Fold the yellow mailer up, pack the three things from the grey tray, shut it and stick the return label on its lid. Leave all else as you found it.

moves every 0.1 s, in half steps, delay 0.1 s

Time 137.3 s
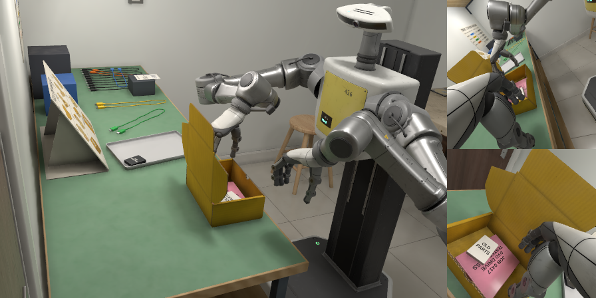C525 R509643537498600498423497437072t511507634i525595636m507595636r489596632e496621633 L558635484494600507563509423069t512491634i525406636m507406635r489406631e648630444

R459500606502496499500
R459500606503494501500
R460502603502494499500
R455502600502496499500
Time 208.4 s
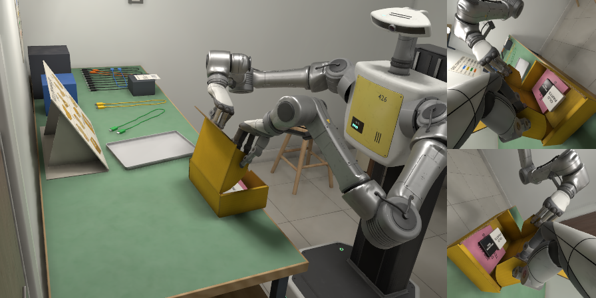C525 R501632554464589473552495415000t516535633i524547633m508548634r489550630e526621664 L522632512457589486539504408000t516467633i524453633m505454632r489451629e610636455

R490518490489504520500t504531487r500498499 L483516493491504518500t502472489r500501500
R490518490489504522500t504531487 L480518492490506521500t502472489
R491520487489504522500t504531487r500499500 L480520489490506524500t502472489
R491520487489502522500t504531487 L480520489490506524500t502472489
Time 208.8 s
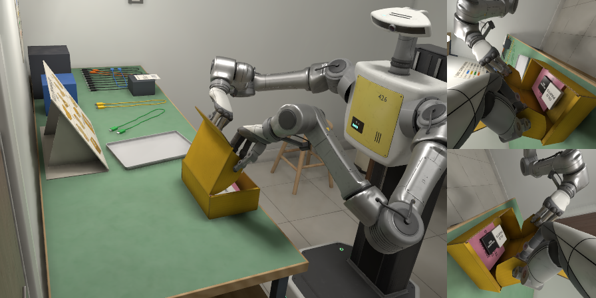C525 R498635553451582469550497413000t516534633i524547633m508548634r488549630e528626666 L518635510445582482535503407000t516467633i524453633m505454632r489452629e613640455

R488522486490502521500t504532487 L480520489490506521500t502472489r500501500
R488522486490502521500t504532487i495484491 L478520489490506521500t502472489
R492518489493502517500t504532487 L484518491493504517500t502472489
Rt505532487 Lt502472489m500507496
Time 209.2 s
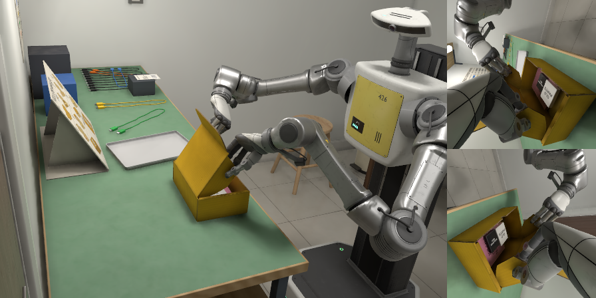C525 R495639550439571465548498413000t516535633i524548633m507548634r488549630e530633667 L513639507433571479532502405000t516467633i524453633m505454632r489453630e617645456

Rt505532487 L499502503t502472489
Rt505531487 Lt502472489
Rt505531487 Lt502472489i495516491m499506496
Rt505532487 Lt501473490m499505496
Rt505532487 L503500501t500487496i498507496m499503498
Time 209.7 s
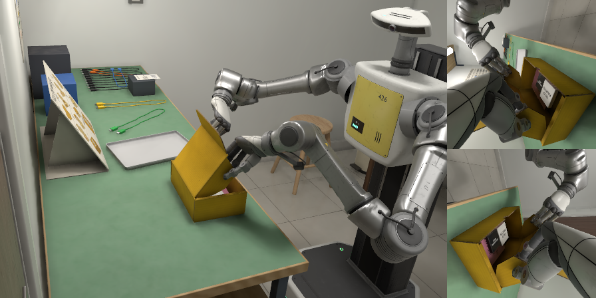C525 R494639550437570465548499412000t516535633i523548633m507548634r488549630e531635667 L513639507432570478532502405000t516467633i524453633m507454632r489453630e618647456

Rt505532487 L505500497498502501500t500501500i501500500m500501500
Rt505532487i495483490m498492495 L505500494m500499500r500499500
Rt505531487r500500501 L506500491i499499501r500499500
Rt505532486 L506500488501500502500t500499500i500499501m500499500r500498500
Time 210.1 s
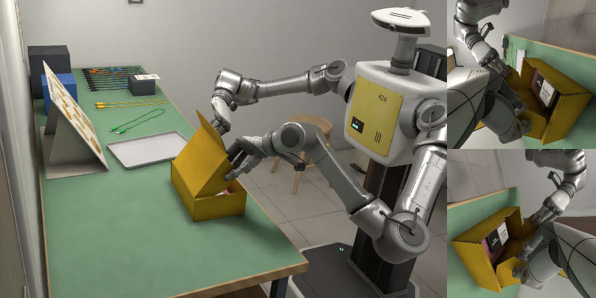C525 R494639550438570464548498412000t516535633i524548633m506548634r488549630e531635667 L513640506431569478531501405001t515470633i525453633m506452633r489452630e619647455

Rt505532487m500493496r500499500 L509500489499500503500t500500499i500498500m500499500r500498500e510510500
Rt504524491i496486493m501495497r500500499 L515496494499500503500t499504500i501493501m501494500r500492501
Rt504525490i495485492r500499499 L524488503498500504500t499507500i500483500m501488500r500486500
Rt504528489i495483491m500492496 L542466515t498509501i499477499m501476500r500476501
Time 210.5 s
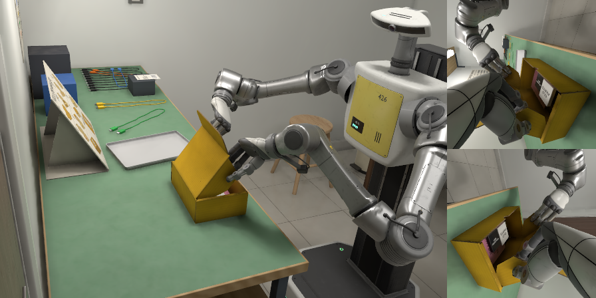C525 R494639549438570464548498413000t516536633i524549634m506549634r488551631e531635667 L515639504430568478531502405008t515471633i525447634m507447633r489446630e621648455

Rt505531487i494481489m498490494r501497499 L562442525t498510501i500477500m500477501r500485500
Rt505531487 L570436517505496497500t498511501i500484501m499484501r500488500
Rt505531487r500498499 L566448493510492490500t498511500i500489501m499489501r500488500
Rt505531487 L552472466516488481500t498511500i500491501m499490501r500487501
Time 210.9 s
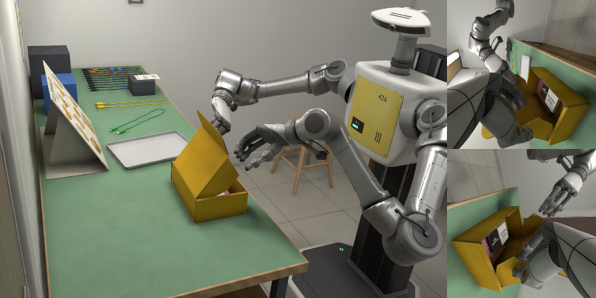C525 R495639549438570464548498413000t516535633i524548634m508549634r489550631e531635667 L528629508430568478533503406045t513483634i525421635m507423634r489426631e624645452

L536496443522486475500t498511500i500490501m500489501r500486501
Rt505528489i495484491m498492495r500499500 L520510435526484475500t498511500i500490500m500489500r500488500e536498482
Rt505530487i494482490m497491494 L511514439528482478500t498511500i500489500m500489500r500488500
Rt505531486r501498499 L503512452529482482500t498511500i500489500m500489500r500489500
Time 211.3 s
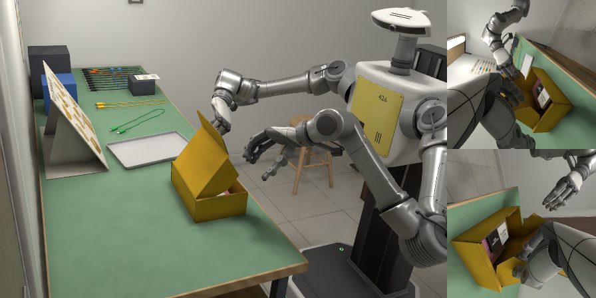C525 R495639549438570464548498412000t516535633i524548634m505549634r488550631e531635667 L535629497444581484543512411071t511497634i525409635m507409635r489409632e631641446

Rt505531486i494481489m501492495 L496510466532482487500t498511499i500489500m500489500r500489500
Rm498491494 L491510480533482492500t499508499i500490500m500489500r500490500
L486508487534482496500m500493500
L484508491534482496500
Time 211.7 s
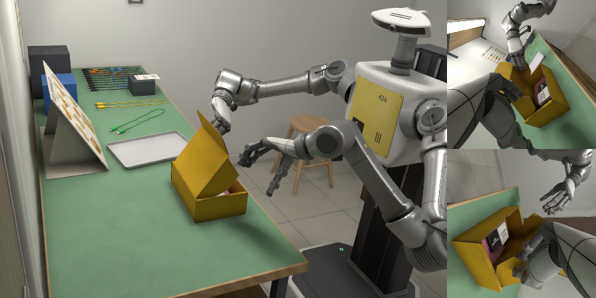C525 R494639549438570464548498412000t516535633i524548634m506549634r489550631e531635667 L534632490453588497556528422098t509510633i525395635m507395635r489395632e635645447

L483508493535482498500t500499500
L483508493535484498500t500498501
L483508493535484498500
L482508495534482496500t500498501
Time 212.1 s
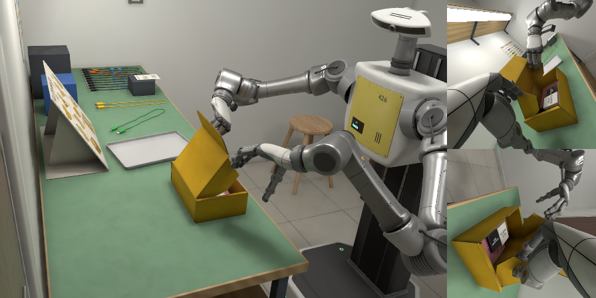C525 R494639549438570464548498412000t516535633i524548634m507549634r489550631e531635667 L530633489454588515565544438099t509509633i525393635m507394635r489393632e636652450

Rt505528489i494482490m498492495r499500500 L482510495534482496500t500497500
Rt506531487i494481489m498491495r500499500 L483510497534482496500
Rt506528489i494482490 L485508496534482496500t500497500e497540534
Rt506531487i494480489m497490494 L486508500535484495500
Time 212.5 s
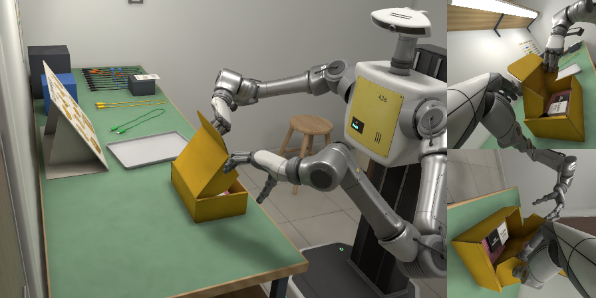C525 R494639549438570464548498412000t516535633i524548634m508549634r489550631e531635667 L526635489454584530573555460096t509506634i525393635m507394635r489393632e636659455

Rt506527489i494482490m498491495r500499499 L484508501535484495500
Rt505522492i495485492m498493496r499500500 L483508504534482493500
Rt506526490i495484491 L485508506534482493500
Rt506529488i494482490 L486506507534484493500
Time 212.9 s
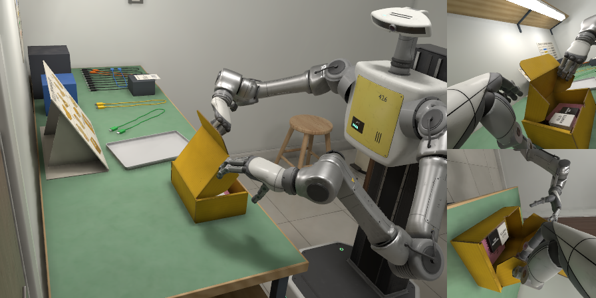C525 R495639549438570464548498412000t516535633i524548634m505549634r489550631e531635667 L522637489453576546580558484095t510505634i525393635m507394635r489393632e635666462

Rt507531487i494481489r501496498 L486508507533484492500
Rt507531487r501497498 L487508509533484492500
Rt507531487m501492495 L486508512533484492500
Rt507531487 L486506512533484492500
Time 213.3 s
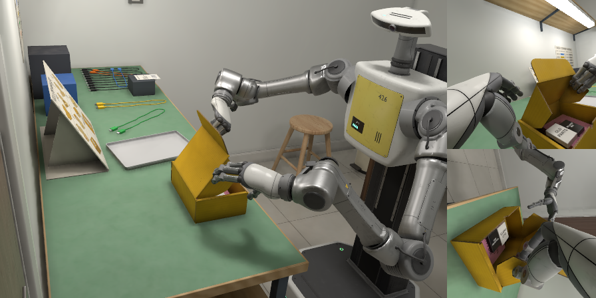C525 R495639549438570464548498412000t516535633i524548634m505549634r489550631e531635667 L519639491452566558583554508095t510505634i525393635m507394635r489393632e634673469

L486508512535484490500
Rt506528489i495482490m502494497r499500500 L486508512535484490500
Rt507531487i494480489m502493496 L486508512535484490500
Rm502492495 L490504510524488493500
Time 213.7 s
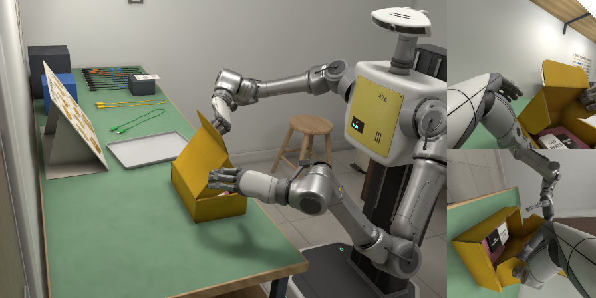C525 R495639549438570464548499413000t516535633i524548634m503549634r488550631e531635667 L516640494449553567585544530095t510505634i525393635m507394635r489393632e632679479

Ri494480488r501499499
hold
L502498499500500500500
Lr500499500
L497498514t501497500i500504500m500504500r500503500
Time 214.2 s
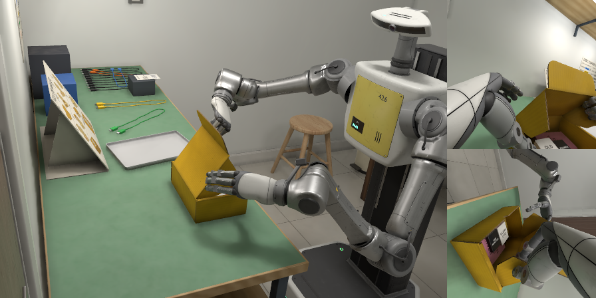C525 R494639549438570464548498412000t516535633i524548633m507549634r489550631e531635667 L515640495447549569585539537095t510505634i525393635m507394635r489393632e631681483

Rm498491495r499500500 L491498533500498500500t501493500i500507500m500507500r500506500
L486498546t502491500i500510500m500510500r500510500
L484498550500498500500t502490500i500510500m500511500r500510500e474510543
L489498537500498500500t502490500i500511500m500511500r500511500e480508534
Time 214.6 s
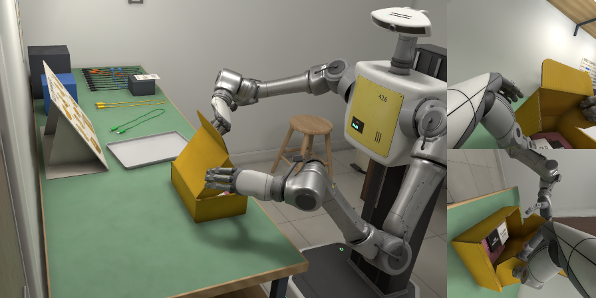C525 R494639550438570464548498412000t516535633i524548633m507549634r488551631e531635667 L513640500447549569584539537082t511498634i525401636m507400635r489399632e628682487

L496500519t502489500i500510500m500510500r500511500
Lt500498500i500501500m500500499r499500500
Lt500493500i500501500m500500499r500501500
L502500503t500486499i499504499m500503499r500502500
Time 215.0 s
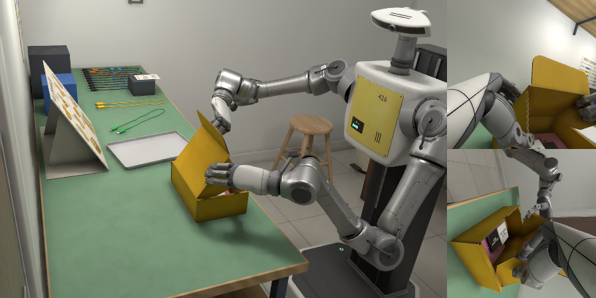C525 R494639550438570464548498412000t516535633i524548633m507549634r488551631e531635667 L511640505446549568584539538063t512489634i525412636m507409635r489407632e626683492

Lt500483499i499508500m500505500
R502500499t507531487i494479488m498491494r501500501 Lt500482498i499511499m500510500r500504500
L503500501t500483498i500512499m500512499r500505500
Rt508531487i494480488m498492495r501496498 Lt500484498
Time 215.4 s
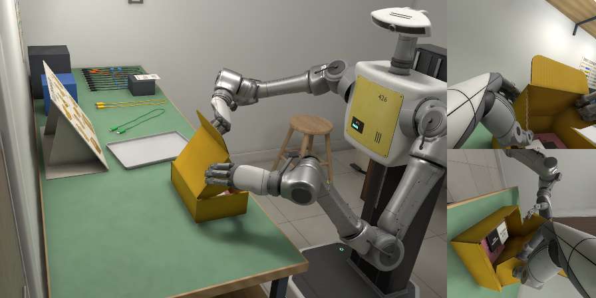C525 R494639550438570464548498412000t516535633i524548633m507549634r489551632e531635667 L511640505446549568584539539058t513484634i524412636m507408635r489405631e626684492

Rt508531487 L502502503t500484498
Rt508531487r500498498 Lt499485498r500506500
Lt499485498
Rt508531487i494480488m498491495r500499500 Lt499485498
Rt508531487 Lt499485499
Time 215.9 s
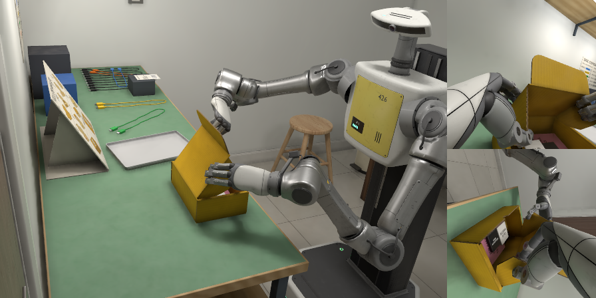C525 R494639550438570464548498412000t516535633i524547633m508548634r489550630e531635667 L511641505445548568583540539057t513484633i525412635m507409635r489406631e627684493

Rt508530488r500499500 Lt499485499
Rt504515495i497490495m501496497r500500499 Lt499485499
Rt500500499i500501500m502500500 Lt499485498
Rt500499500m502501500r500501500 Lt499484498
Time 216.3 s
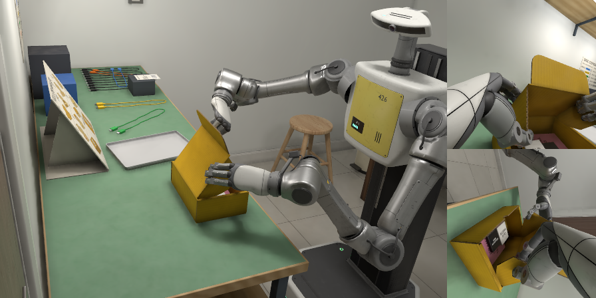C525 R494639550438570464548498412000t516534633i524547633m505548634r489550631e531635667 L511640505445548568583540539057t513484634i525412635m507409635r489406631e627684493

Rr500501500 Lt498484498
Ri500501500m501501500r500502500 Lt498485498
Rt500500499m500502500r500502500 Lt498485498
Rt499496500i501509502m501506500r500506500 Lt498485498
Rt499493500i501516501m500512500r500508500 Lt498485498r501506500
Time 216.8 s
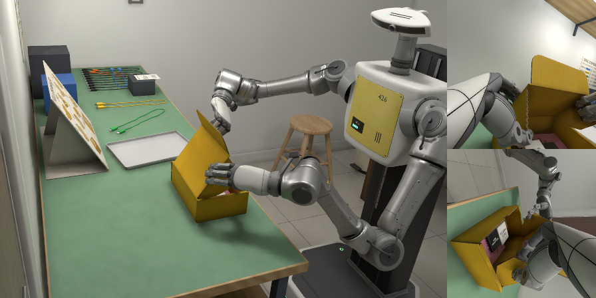C525 R494639549438570464548498413002t516532633i524550634m507550634r489552630e531635667 L511640505445548568583540539057t513483633i525412635m507409635r489406631e627684493

Rt498490501i501519501m500517501r500519502 Lt498485498
Rt498491500i500515500m499518501r500514501 L503500501t498485498
Rt499493501i500513501m499514501r500516500 Lt497485499
Rt499497500m499509500 Lt497485499
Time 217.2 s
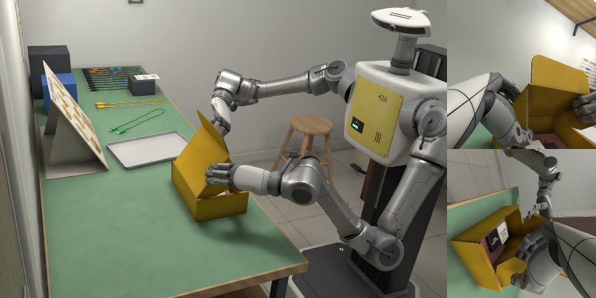C525 R494639549438570464548498413029t514523634i525568635m507567635r489568632e531635667 L511640505445548568583539539057t513483633i525413635m507409635r490406631e627684492

Rt500500501r500506500 Lt497485498
Rt500502500m500502500 Lt497485498
Rt500503500 Lt497485498r500505500
Lt497485498
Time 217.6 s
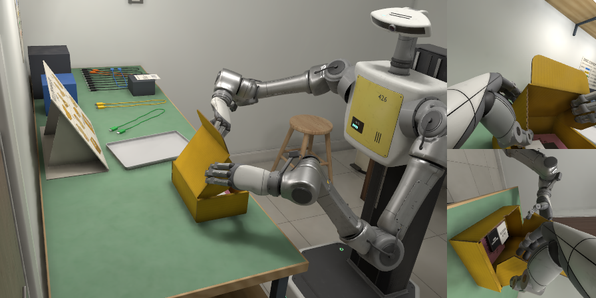C525 R494639550438570464548498413039t514521634i525576636m507576635r489577631e531635667 L511640505445549568583539539057t513484633i525413635m507409635r489406631e626684492

Rt500503500 Lt497485498
Rt501503500 Lt497485498
Lt497485498
Lt497485498
Ri500501500 Lt497485498
R521478510t499497500i500504500m500504500r500504500 Lt497485498
R549448525t499493500i500508500m500508500r500508500 Lt497486498
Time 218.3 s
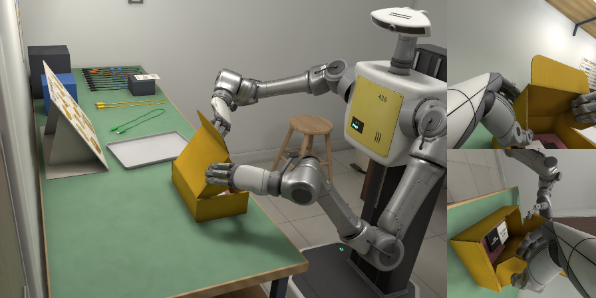C525 R495639550438570464548498413036t514524634i525577636m507577635r489577631e531635667 L511640505445549568583539539056t513483633i525413635m507409635r489406631e626684492

R565424530501504497500t498490500i500510500m500510500r500510500 Lt496485498
R564414522502512489500t498489500i500511500m500511500r500511500 Lt496485498
R550414502506518481500t498490500i500510500m500510500r500510500 Lt496486498
R534420486509524474500 Lt496486499
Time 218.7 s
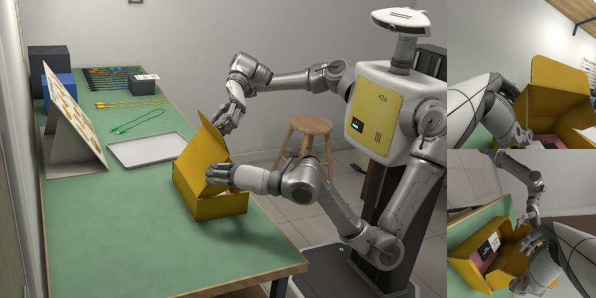C525 R507624555439573468543497410059t512513634i525589636m507589635r489589631e530628670 L511640505445549568583539539056t513483633i525413635m507409635r489406631e627684492

R523426477509526472500 L503502501t496486499
R517430476508528473500 L504504499498502501500t496486499
R512438472506528474500 L506506501498502504500t496485498
R504448468507530475500 L506506501498500504500t496485498
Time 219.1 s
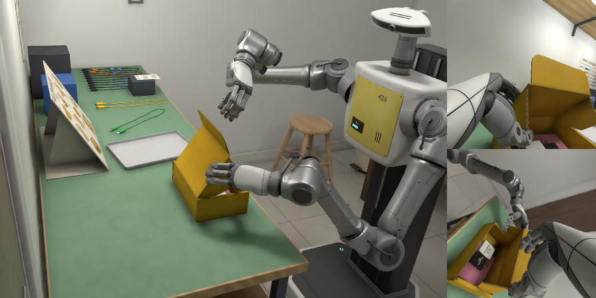C525 R511610551450585484525496403069t512509634i525593636m507594635r489594631e523614658 L512641505445548568583541538057t513484633i525413635m507409635r489406631e627684492

R497462463504532478500 L506506501498500504500t496485498
R487474460502534479500 L506508501t496486498
R483482458502534482500 L506508501498502504500t496487498
R479486456502534482500 L506508501498502504500t495487499
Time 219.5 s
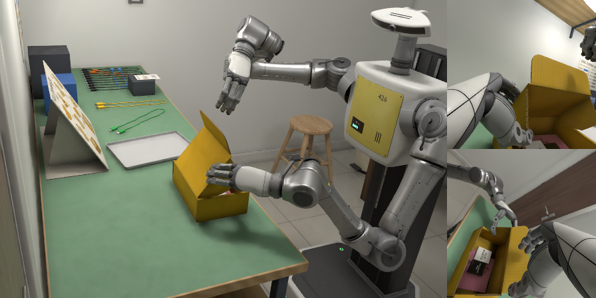C525 R510603544463593497501497400069t512509634i525593636m507594635r489594631e520604645 L512641505443548567581544538056t513483633i526413635m507409635r489406631e628685493

R479488456500534483500 L506508501498502504500t495487499
R478488457500534483500 L504508502t495487499
R478488457501534484500 L504508502498502504500t495487498i499510499
R478488457501534484500 L506508501t495486498
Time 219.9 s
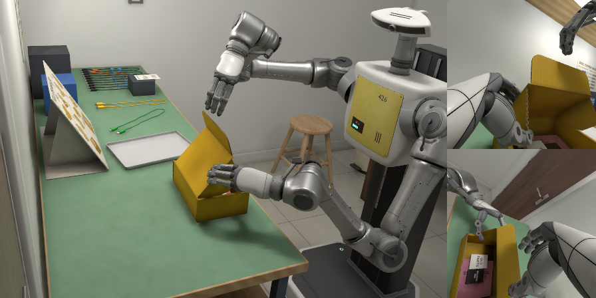C525 R506601535477597506476500403069t512509634i525593636m507594635r489594631e519599632 L512642506441546567580548537057t513484634i526413635m507409635r489406631e630686494

R476490456500536486500 L506508501498502501500t495486498
R475492457500536486500 Lt495487498
R474498459498536487500 Lt495487498
R474502459496536488500 Lt495487499
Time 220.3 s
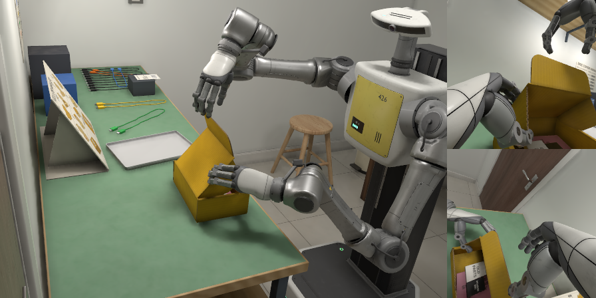C525 R501600526492599511452506412069t512509634i525593636m507594635r489594631e521594620 L513643506440546566579550536056t513483633i526413635m507409635r489406631e632687494

R473506461494538492500 Lt495488499
R471510459493538493500 Lt495488499
R470518460492538496500 Lt495487498
R471526462492538496500 Lt495487498
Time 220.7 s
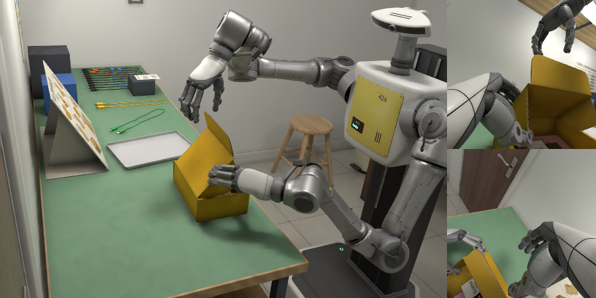C525 R496601517502600508431507428069t512509634i525593636m507594635r489594631e523592609 L513643506440546566579550536057t513484634i526413635m507409635r489406631e632687494

R477548470493532497500 Lt495486498r501505500
R485580481497520499500 Lt495487498m499511498
R492578491497510499500 Lt494487498
R496540498 Lt494488499
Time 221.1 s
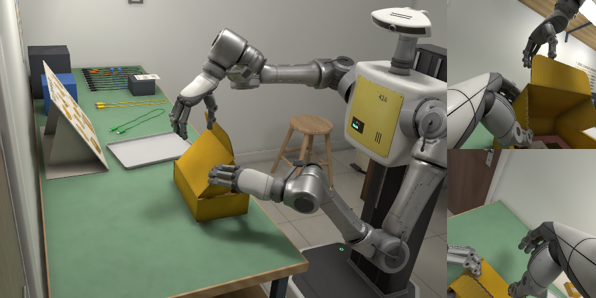C525 R491614511506600505418508443069t512509634i525593636m507594635r489594631e525597603 L513643506440546566579550536056t513483633i526413635m507409635r490406631e632687494

R501508502 Lt494488499
Lt494488499
Lt494487498
Lt494486498
Lt494486498
R499498503 Lt494487498
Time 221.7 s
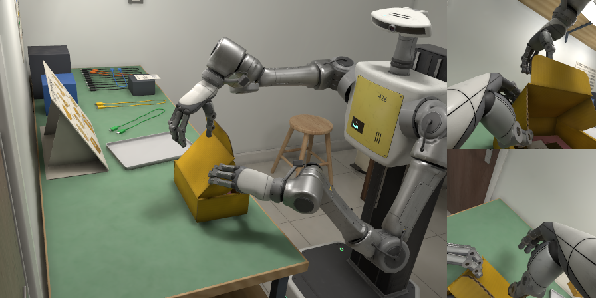C525 R491616511506600503418507444069t512509634i525593636m507594635r489594631e525601603 L513643506440546566579550536056t513484633i526413635m507409635r490406631e632687494

Lt494487498
Lt494487499
Lt494487499
Lt494487499
R505498504 Lt494487498
R521490512500504500500 Lt494486498
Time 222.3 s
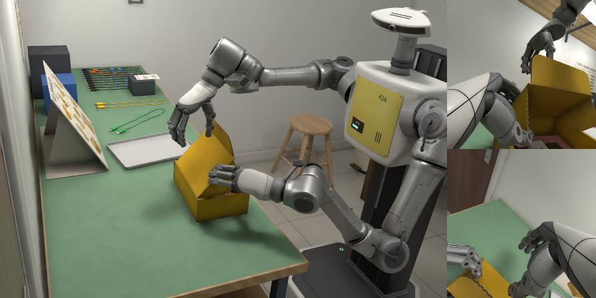C525 R491616511506600503418507444069t512509634i525593636m507594635r489594631e525601604 L513643506440546566579550536057t513484634i526413635m507409635r490406631e632687494

R534482520 Lt494486498
R534484520 L501502502t494486498
R526488513 Lt494486498
R523492508 Lt494486498
